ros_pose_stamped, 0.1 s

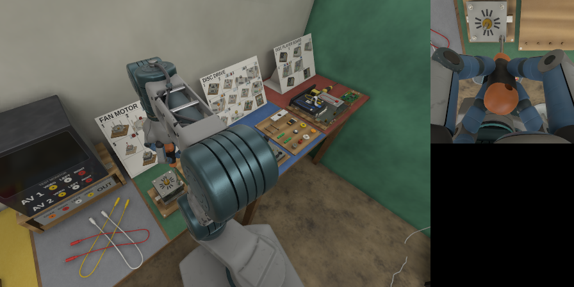R 415 129 1092, 0 0 -100, -46 -89 0, 29, tips 0 -25 156, 21 0 156, 0 23 157, -22 0 157. Base. Camera 13 135 1563, 62 -24 -75, -37 -93 0
pose: {position: {x: 0.4152, y: 0.1286, z: 1.0922}, orientation: {x: 0.972, y: -0.236, z: -0.001, w: 0.001}}
gripper: {position: 0.0286}
thumb: {thumb_x: 0.0000, thumb_y: -0.0246, thumb_z: 0.1563}
index: {index_x: 0.0215, index_y: 0.0000, index_z: 0.1563}
middle: {middle_x: 0.0000, middle_y: 0.0229, middle_z: 0.1566}
ring: {ring_x: -0.0225, ring_y: 0.0000, ring_z: 0.1569}
base: {forward: 0.0000, left: 0.0000, turn_left: 0.000}

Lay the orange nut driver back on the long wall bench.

pose: {position: {x: 0.4152, y: 0.1287, z: 1.1022}, orientation: {x: 0.972, y: -0.236, z: 0.000, w: 0.001}}
gripper: {position: 0.0135}
thumb: {thumb_x: 0.0000, thumb_y: -0.0145, thumb_z: 0.1518}
index: {index_x: 0.0125, index_y: 0.0000, index_z: 0.1523}
middle: {middle_x: -0.0010, middle_y: 0.0079, middle_z: 0.1496}
ring: {ring_x: -0.0110, ring_y: 0.0000, ring_z: 0.1518}
